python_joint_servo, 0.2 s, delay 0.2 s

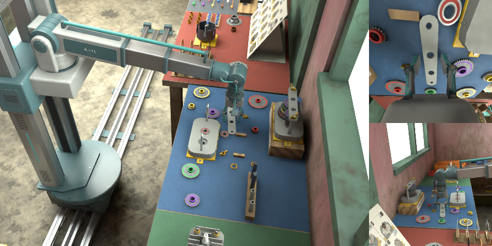R joints 4 84 145 145 0 -85 80, 794 -47 17, 0 0 -100, -99 -11 0, 48. Torso joints 628. Camera 788 -1183 1134, -12 69 -72, 99 17 0
arm.servo_j([0.063, 1.473, 0.145, 0.145, -0.001, -1.476, 1.400])
arm.gripper.move(0.048)
torso.move(0.628)

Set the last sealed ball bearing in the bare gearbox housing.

arm.servo_j([0.063, 1.472, 0.145, 0.145, -0.001, -1.475, 1.400])
arm.gripper.move(0.016)
